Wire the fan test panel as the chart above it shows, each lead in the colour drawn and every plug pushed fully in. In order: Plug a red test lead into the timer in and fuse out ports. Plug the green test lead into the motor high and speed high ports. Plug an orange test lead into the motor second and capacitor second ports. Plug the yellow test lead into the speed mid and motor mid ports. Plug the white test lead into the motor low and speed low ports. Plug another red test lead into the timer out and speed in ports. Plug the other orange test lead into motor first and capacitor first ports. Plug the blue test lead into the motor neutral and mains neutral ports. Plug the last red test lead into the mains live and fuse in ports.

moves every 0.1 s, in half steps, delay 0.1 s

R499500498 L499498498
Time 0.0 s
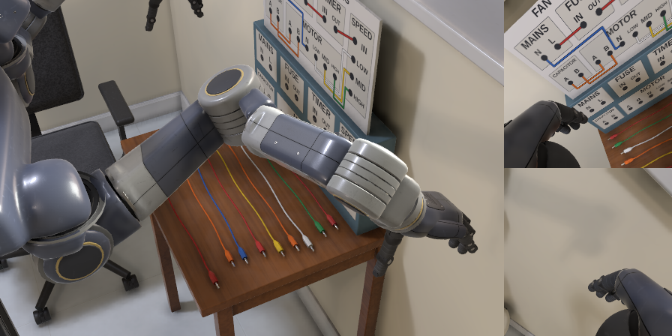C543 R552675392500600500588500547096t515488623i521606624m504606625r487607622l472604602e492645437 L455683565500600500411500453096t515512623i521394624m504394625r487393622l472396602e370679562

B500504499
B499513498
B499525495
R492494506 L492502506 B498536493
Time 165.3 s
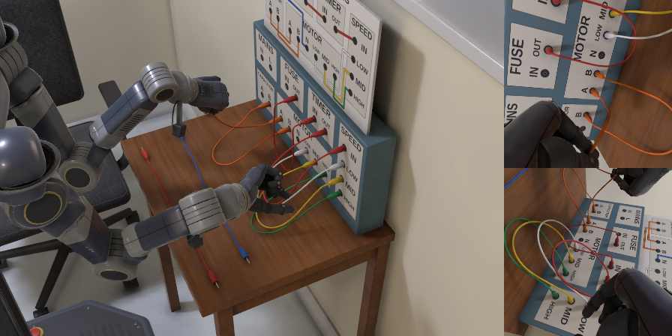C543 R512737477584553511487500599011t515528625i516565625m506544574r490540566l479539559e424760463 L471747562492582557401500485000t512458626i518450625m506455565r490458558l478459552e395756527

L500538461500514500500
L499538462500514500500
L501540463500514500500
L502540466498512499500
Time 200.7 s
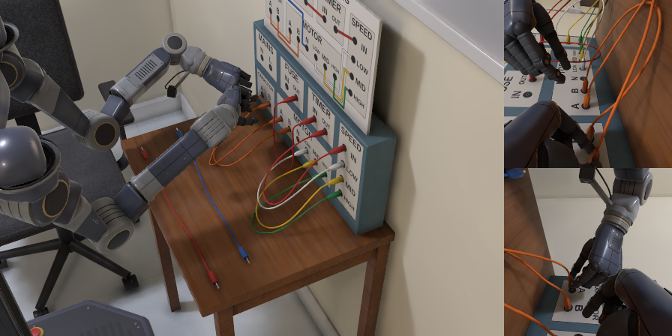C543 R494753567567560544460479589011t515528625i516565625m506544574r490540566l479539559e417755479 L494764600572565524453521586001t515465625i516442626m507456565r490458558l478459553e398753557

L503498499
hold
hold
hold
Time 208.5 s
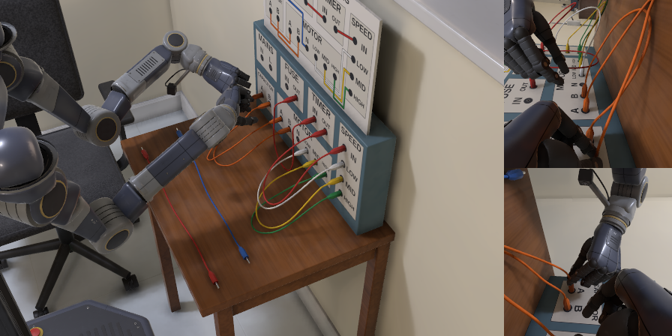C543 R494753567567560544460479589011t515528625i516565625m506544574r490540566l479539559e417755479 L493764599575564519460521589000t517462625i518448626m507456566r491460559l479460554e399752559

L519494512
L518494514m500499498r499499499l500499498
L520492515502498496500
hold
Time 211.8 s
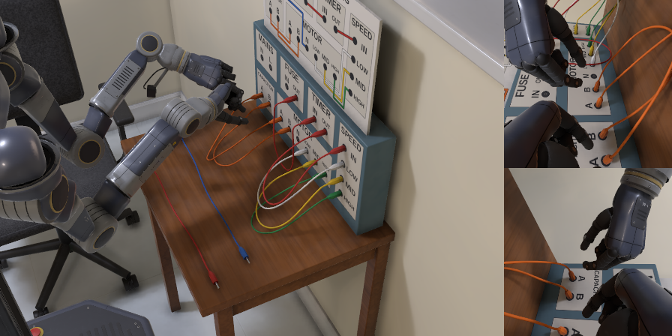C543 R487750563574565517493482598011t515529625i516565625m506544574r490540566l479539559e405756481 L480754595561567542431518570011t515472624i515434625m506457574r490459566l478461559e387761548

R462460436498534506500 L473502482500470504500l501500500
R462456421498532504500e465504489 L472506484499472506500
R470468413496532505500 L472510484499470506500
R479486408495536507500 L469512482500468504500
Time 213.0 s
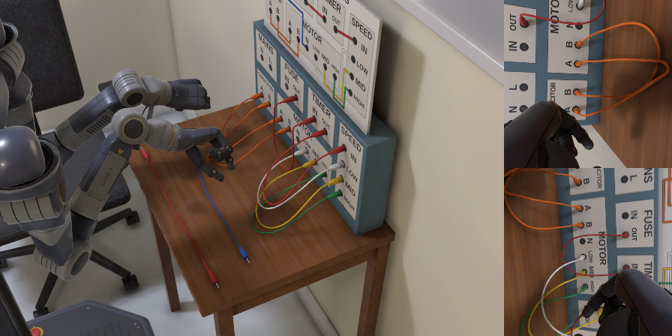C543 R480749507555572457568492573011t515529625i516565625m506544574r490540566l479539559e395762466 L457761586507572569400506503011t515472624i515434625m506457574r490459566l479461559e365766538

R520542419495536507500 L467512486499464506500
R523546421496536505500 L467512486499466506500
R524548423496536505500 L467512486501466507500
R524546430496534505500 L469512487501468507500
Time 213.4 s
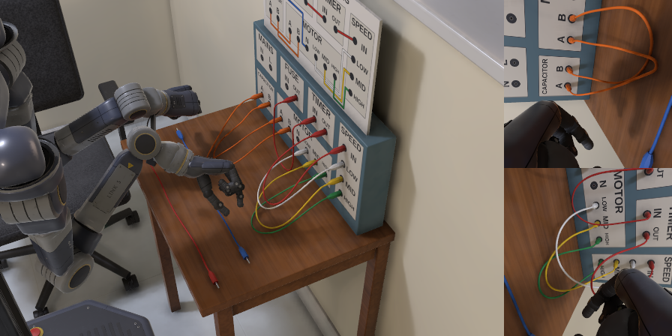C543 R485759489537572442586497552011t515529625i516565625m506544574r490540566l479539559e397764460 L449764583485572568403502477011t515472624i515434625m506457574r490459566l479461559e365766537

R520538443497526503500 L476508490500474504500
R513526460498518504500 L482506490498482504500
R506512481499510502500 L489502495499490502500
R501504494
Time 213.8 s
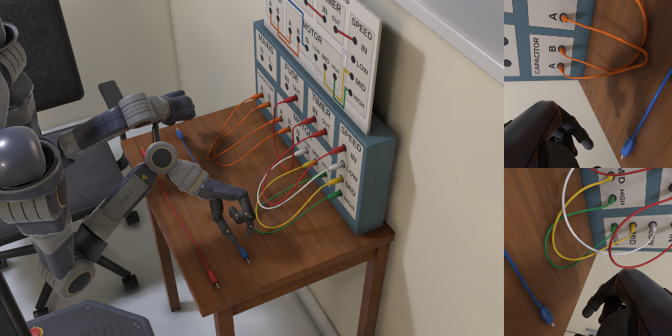C543 R488766479527572436592500539011t515529625i516565625m506544574r490540566l479539559e398764459 L445766581474572565407500463011t515472624i515434625m506457574r490459566l479461559e367766537

R498500499
hold
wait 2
R497498501
hold
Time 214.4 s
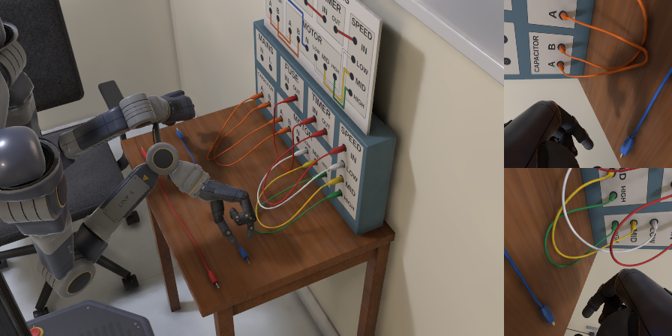C543 R488766479527572436592500538011t515529625i516565625m506544574r490540566l479539559e398764459 L445766581474572565407500463011t515472624i515434625m506457574r490459566l479461559e367766537

hold
hold
R499522502494498498500 L503520497506498502500
R500544504487496494500 L506542496513496506500
R500550504487496494500 L504550495513496506500
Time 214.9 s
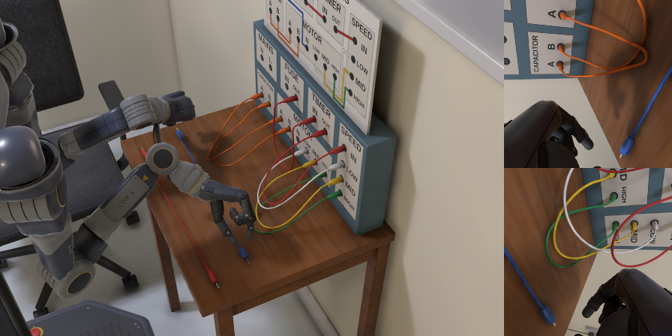C543 R488768480527571435592500539011t515529625i516565625m506544574r490540566l479539559e398764457 L445768581473571565407500462011t515472624i515434625m506457574r490459566l479461559e366766537

R501548503491498496500 L503548497512498503500
R499540502494498498500 L501540498
R497530501 L498530499
R498516499 L498516499500500500500
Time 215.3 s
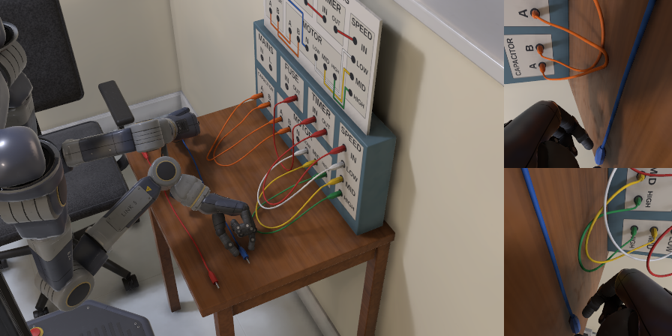C543 R488779481531564430591500541011t515529625i516565625m506544574r490540566l479539559e398765450 L446779581470564570408500460011t515472624i515434625m506457574r490459566l479461559e363766538

hold
Lt501500500
hold
Rt501505500i500496500 Lt501497500i500505500
Rt501506500i500495500 Lt501496500i501505500
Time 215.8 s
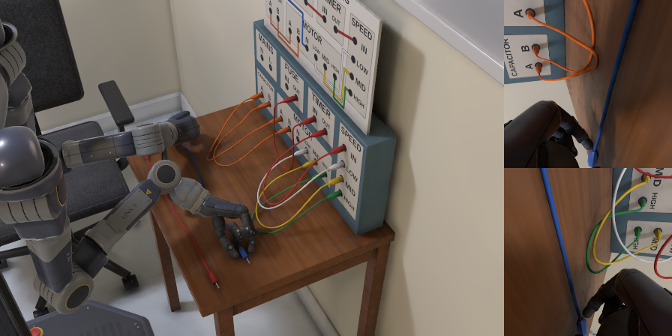C543 R488780481532564430591500541011t514529625i515565626m506544574r490540566l479539559e398765450 L446780581470564571408501460011t514472624i515435626m506457574r490459566l479461559e363766538

R501500498t501507500i501495500 L498500499t501496500i501506500
R499500497t501506500i501493500 Lt501496500i501508499
Rt501506500i501493500 Lt500496500
Rt500506499i501492499 Li501508499
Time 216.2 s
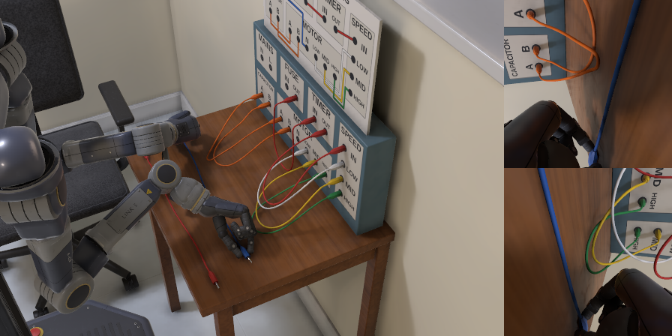C543 R488779481532564430591500541002t515536625i515562627m506544574r490540566l479539559e398765450 L446779581470564571408501460004t515467624i515440626m506457574r490459566l479461559e363766538

Ri501493498 Lt500496500i501507500
Rt501509496i502488495m500500498r500501498l500500498 Lt501499500i501504499
Rt502514494i503483493m500500497r500500497 Lt501493498i501509497m500500498r500500498l500500499
Rt502515495i503482494m500500497r500500497l501500497 Lt502488496i503514494m500500497r500500497l500500497
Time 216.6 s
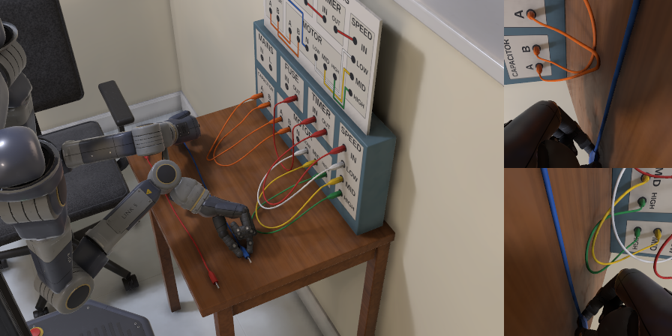C543 R488779481532564430591500541000t515537624i515560626m506544572r490540564l479539558e398765450 L446779580470564571408501460002t515466624i516441626m506456574r490459566l479461559e363766538

Rt502515495i503484495m500500497r500500497 Lt502486495i503515494
Rm500500497r500500497l501501497 Lt502486495i503516494m500500497r500500497l501500497
R498498499500500500500i503484494m500500497r500500497 L498500499m500500497r500500497
R498486499m500500497r500500497l500500498 L498488499t501487496m500500497r500500497l501499498
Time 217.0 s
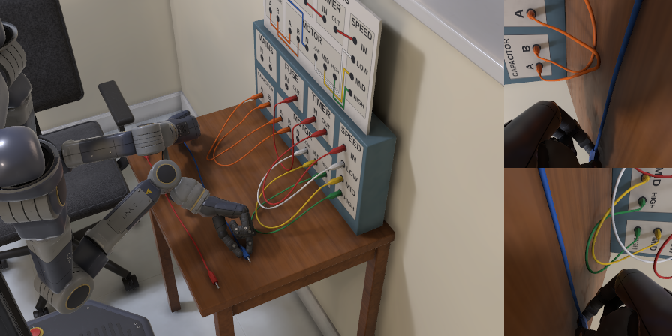C543 R488779481532564430591500541000t515537624i516560626m506544569r490540561l479540555e398765450 L446779581470564571408501460000t515464624i516442626m506456570r490459562l479461556e363766538

R497472501500496500500m500500497r500501497l500500498 L499472497499504502500m500500497r500500497l500500498
R494466504500488500500t501510496i501489496m500500497l500500498 L499464493500512500500t501489496i502514495m500500497l500500498
R491466505500482500500t501507498i501492498m500500497l500501498 L498466490500518500500t501492498i501509497m500500497r500499497l500500498
R491468507500478500500r499502499l500501499 L498468488500522500500t501494498i501507498m500500497
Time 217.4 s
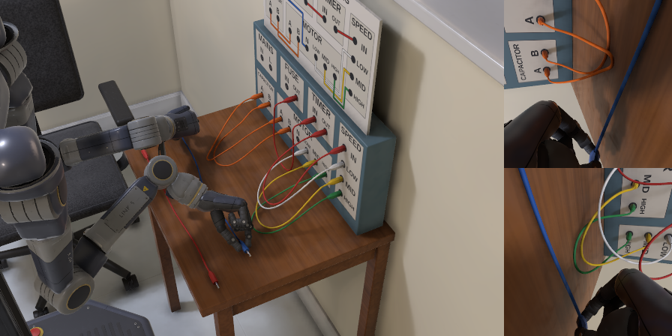C543 R488773482537564433588500548000t515536624i516559626m506544565r490541557l479540552e398766448 L447773580475564573405500468001t515465624i516442626m506456566r490459559l479460553e362766538

R492470508500478500500l500501500 L500470489500524500500m500499498l500499499
R495474507500480500500r500501500 L500474491500520500500t501493498r499499500
R496480505500484500500 L501480494500514500500l500499500
L500488496500508500500
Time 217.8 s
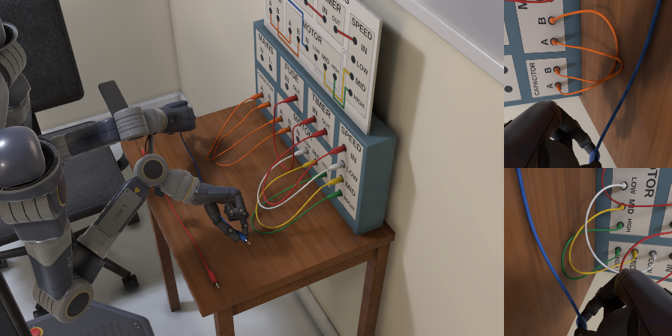C543 R487767483547564439579500561001t515536625i516560626m506544564r490542557l478541552e399766444 L447767578486564576402500482002t515465624i517442626m506455564r490458558l479459552e359766539

R498496499
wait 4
L498500499
L498502499
hold
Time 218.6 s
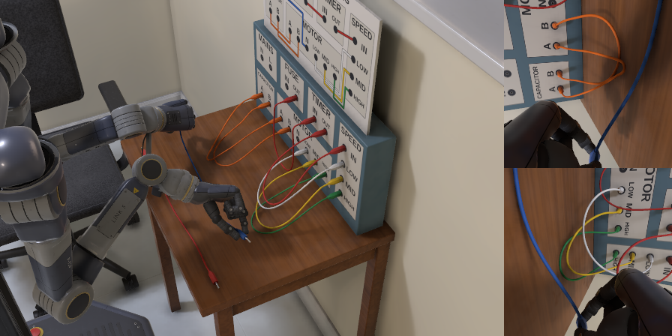C543 R487767483547564439579500561001t515536625i516560626m506544564r490542557l478541552e399766444 L447767578487564576401500483002t515465624i517442626m506455564r490458558l478459552e359766539

hold
Lt502493498m500501501
hold
R495498507500494500500 L502492501500504500500
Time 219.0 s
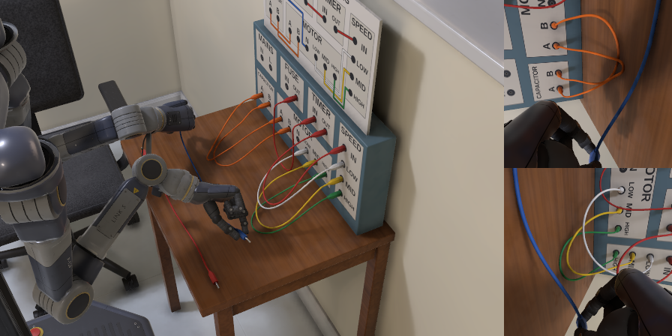C543 R487767483547564439579500561001t515536625i516560626m506544564r490542557l478541552e399766444 L447767578487564576401500483001t515465624i517442626m506456565r490458558l478459552e359766539

R490498518503486499500 L507482503500512500500
R485498530504478500500 L514470508498522499500
R480498541504472500500 L519462511498530499500
R477498549504468500500 L523456512500532500500t502492498i501509497
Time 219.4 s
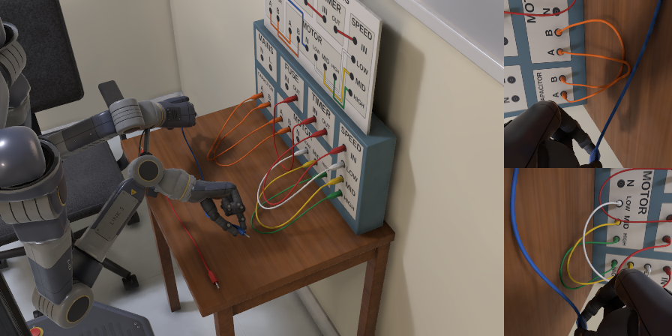C543 R485767487553565445573499569001t515536625i516559626m506544564r490542557l478541552e399766441 L450764579494564576400499493001t516465624i517442626m506456565r490458558l478459552e359766538

R478496551504466500500 L525452513500534500500t502490498i501510497m500499499r500499499
R479496550507464499500 L525452513498536499500t502489497i501512496m500499498l500499499
R479498550507464499500 L525452513498536499500t501487496i501513495r500499498
R479498550504464500500t502509497i501491497m500500501 L524452515500536500500t501486495i502515495e556494496
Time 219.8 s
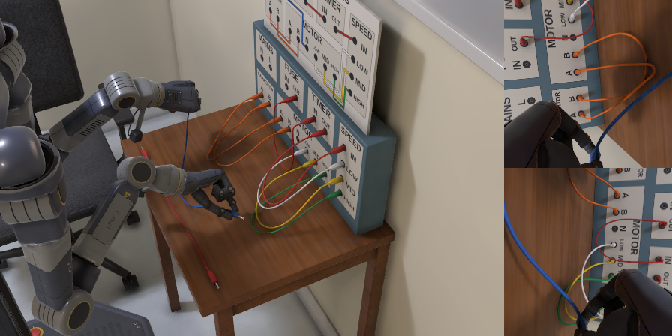C543 R481766499565566463553496585001t515536625i516559626m506544564r490542557l478541552e400766436 L456754581514565575402499519001t516465625i516442626m506455564r490457557l478459552e365766538

R479496550504464500500i501492497 L524452515500536500500t502484494i503516494
R479496550506464501500i501491497 L525454513500536500500m500500499
R479498550506464501500t501510497i501490497m500500499 L524454515500534500500
R481498549505466498500t501509497i501491497 L524452515500534500500t501485495
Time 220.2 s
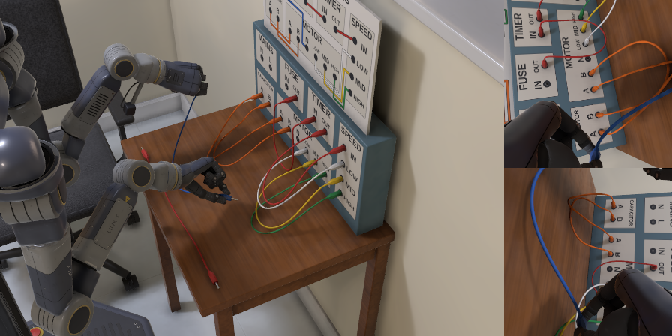C543 R477766512572567484528492596000t516537624i516560626m506544565r490542557l478541552e401765434 L463744584533565568410499544001t516464624i516442626m506455563r490457556l478458551e379764538

R483498549505466498500t500510497i501490497r499501499l500501499 L524452515500536500500
R487500551506464501500t501512496i502488496m500501499 L526454516498536499500
R490500552506464501500t501510497i502490497 L526454516497536501500
R506502551504464500500t501512496i502488496 L526462516499534502500
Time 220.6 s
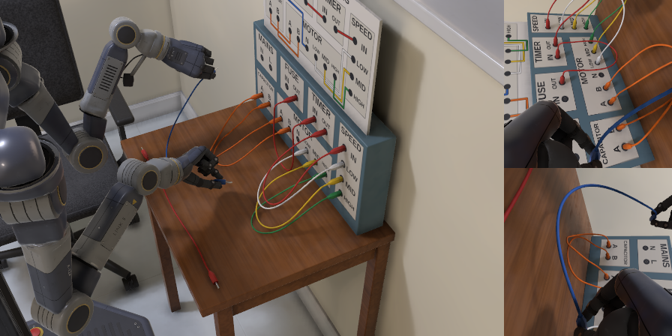C543 R473766525573567510498488599001t516537624i516559626m507545564r490543556l478542551e400766438 L470732588552566554428500569001t516464624i516442626m506455563r490457556l478458551e399755548

R538502547504466500500t501513496i502487496m500500499e484498598 L523478517500534500500
R566500544506468501500t501515495i502485495 L524494515500532500500
R578500542506468501500t501516494i503484494r500500499 L522504514498530499500
R586494537505472498500 L523510512498526499500t501490497i501511496
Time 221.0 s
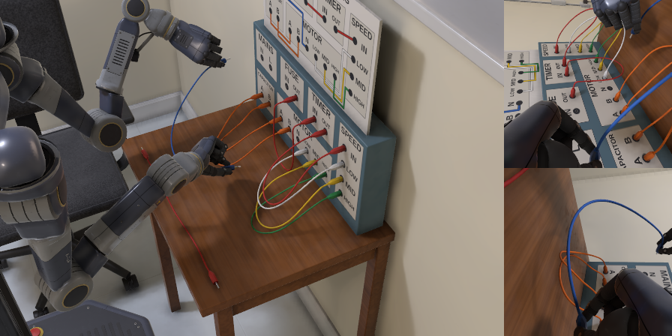C543 R483767537568567530474484595000t516537624i516559626m507545563r490543556l478542551e400763463 L476729591564566540448499585001t516464624i516442626m506455563r490457556l478458551e406749556

R579492534503478497500 L526512511500520500500t501493498i501508497
R566490529503486499500 L527510507500514500500m500500501
R552488527501492498500 L529508504500508500500r500500501
R543486527501496498500t500513496i501486495e539468545 L532508503i501508498m500500502l501501501
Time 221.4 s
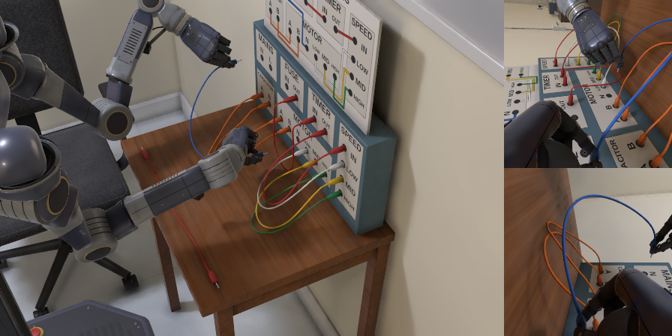C543 R498766544564566541461482590000t516537624i517559626m507545563r490543556l478542551e410757477 L482731593568566530460500591001t516465624i516442626m506455563r490457556l478458551e407746559

R540486528t500511497i501488496 L533508504
R538486527t500513495i502486495 L534508502
R535488524t500510497i501491497 L532508503
R524490515t500508498i501493498 L522504501
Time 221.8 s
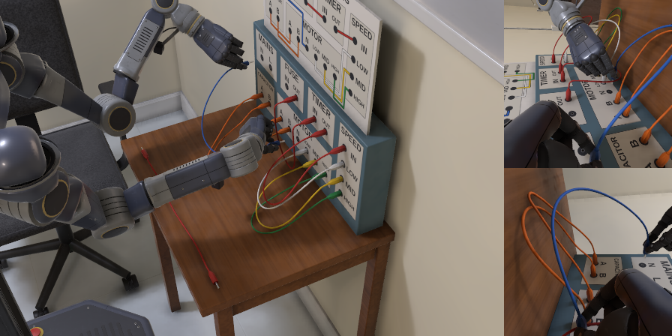C543 R509763552563565542459482589000t516537624i516559626m507545563r490543556l478542551e420749486 L491734594569567529461500592001t516465624i516442626m506455565r490457557l479459552e410743560

R509494504m500500501r500500501 L507500499
R500498500i501492498
Ri501491497m500499502l501499501
L499498497
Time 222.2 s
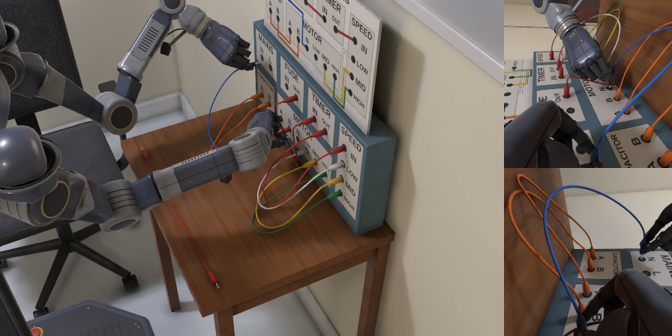C543 R511762553563565542459482589001t516537625i515560626m507545563r490543557l478542551e422748487 L492734595569566529461500592001t516465624i516442626m506455565r490457557l479459552e410743560

R499498497r500500501
hold
L499496497
R498498495
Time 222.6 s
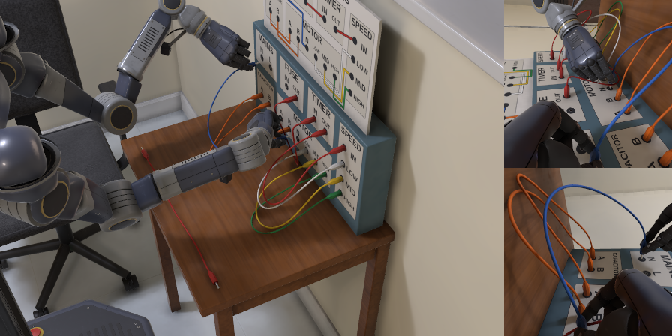C543 R511762553563565542459482589000t516536625i516559626m507544564r490543558l479541552e422748487 L493734595569566529461500592001t516465624i516442626m506455565r490457557l479459552e410743560

L499498497
hold
hold
R508504497500504500500 L499496506500504500500e510490502
R516508494501506498500 L501494513499506502500t500493498r500501500
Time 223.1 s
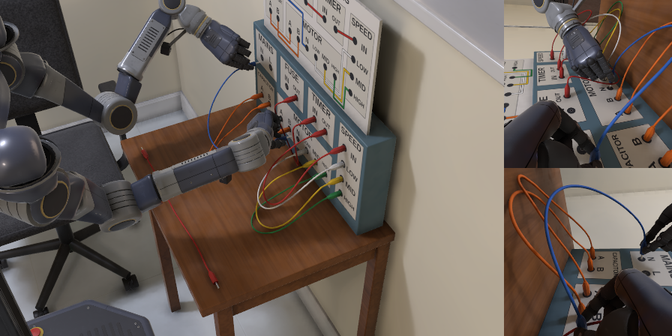C543 R511762553564565542459482590001t516536625i516559626m507544564r490543558l479541552e422748487 L493734595569566529461500592001t516465624i516442626m506455565r490457557l479459552e411742560

R518508495 L503494514
R513506495 L503496512
R508502497 L504496506
R503500499 L504496502
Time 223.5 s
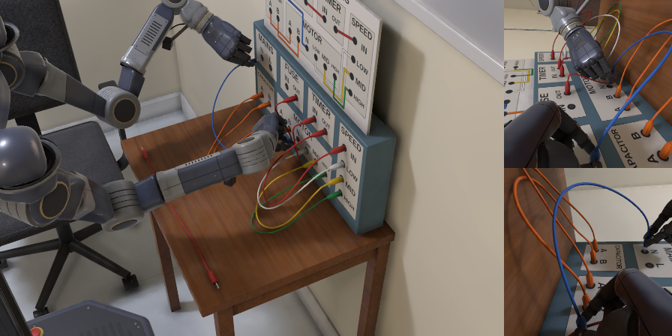C543 R515764552565565540461482590001t516536625i516559626m507544564r490543558l479541552e423748487 L494733598569567527463500593002t515465624i516442626m506455565r490458558l479459552e413740562

R503498499 L503498499
R502498501 L503498499
R502498501 L503498499
R502498501 L503498499
